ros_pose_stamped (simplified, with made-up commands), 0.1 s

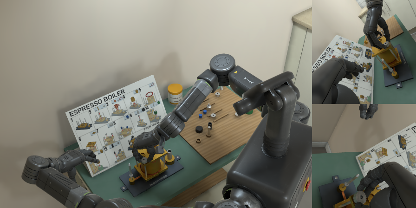R 476 -3 156, 3 2 -100, 95 32 3, 16, tips 14 32 124, 24 64 125, 6 61 125, -10 42 56, -22 42 51. L 596 194 209, -4 -28 -96, 10 95 -28, 96, tips 15 12 123, 21 -106 124, 4 -106 125, -13 -107 122, -28 -104 102. Base. Camera -147 727 1281, 45 -60 -66, -83 -56 -6
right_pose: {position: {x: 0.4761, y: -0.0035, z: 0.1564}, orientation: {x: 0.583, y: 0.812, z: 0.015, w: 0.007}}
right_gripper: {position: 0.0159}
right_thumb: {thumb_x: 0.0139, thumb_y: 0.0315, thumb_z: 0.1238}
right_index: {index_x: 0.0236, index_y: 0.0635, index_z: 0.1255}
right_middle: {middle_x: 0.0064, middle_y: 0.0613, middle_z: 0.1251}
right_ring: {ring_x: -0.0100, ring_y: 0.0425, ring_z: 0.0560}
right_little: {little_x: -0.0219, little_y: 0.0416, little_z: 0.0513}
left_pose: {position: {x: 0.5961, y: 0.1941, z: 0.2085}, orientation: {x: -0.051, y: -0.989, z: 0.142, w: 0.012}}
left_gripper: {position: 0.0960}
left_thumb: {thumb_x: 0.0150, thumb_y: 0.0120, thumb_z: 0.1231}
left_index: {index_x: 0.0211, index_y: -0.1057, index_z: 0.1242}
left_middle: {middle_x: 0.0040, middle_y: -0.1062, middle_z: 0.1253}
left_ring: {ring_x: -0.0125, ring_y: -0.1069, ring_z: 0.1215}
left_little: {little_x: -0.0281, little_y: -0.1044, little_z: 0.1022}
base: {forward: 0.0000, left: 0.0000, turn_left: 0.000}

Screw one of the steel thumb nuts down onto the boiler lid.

right_pose: {position: {x: 0.4759, y: -0.0015, z: 0.1564}, orientation: {x: 0.763, y: 0.646, z: 0.010, w: 0.010}}
right_gripper: {position: 0.0010}
right_thumb: {thumb_x: 0.0169, thumb_y: 0.0447, thumb_z: 0.1198}
right_index: {index_x: 0.0224, index_y: 0.0565, index_z: 0.1234}
right_middle: {middle_x: 0.0056, middle_y: 0.0541, middle_z: 0.1221}
right_ring: {ring_x: -0.0101, ring_y: 0.0427, ring_z: 0.0557}
right_little: {little_x: -0.0215, little_y: 0.0416, little_z: 0.0512}
left_pose: {position: {x: 0.5965, y: 0.1942, z: 0.2084}, orientation: {x: -0.051, y: -0.988, z: 0.143, w: 0.012}}
base: {forward: -0.0001, left: 0.0000, turn_left: 0.000}
